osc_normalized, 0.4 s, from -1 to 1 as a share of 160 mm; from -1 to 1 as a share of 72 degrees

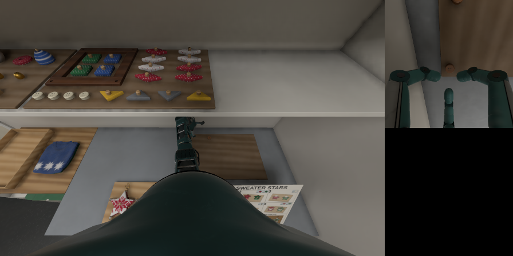R 610 25 65, 0 0 -100, -87 49 0, 35, tips 0 -26 136, 22 13 136, -23 13 136. Base. Camera 102 0 870, 56 0 -83, 1 -100 0

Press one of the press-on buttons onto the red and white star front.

[-0.002, 0.000, -0.181, 0.000, 0.000, 0.000, 0.52, 0.000, 0.000, 0.000, 0.000, 0.000, 0.000, 0.000, 0.000, 0.000, 0.000, 0.000, 0.000]
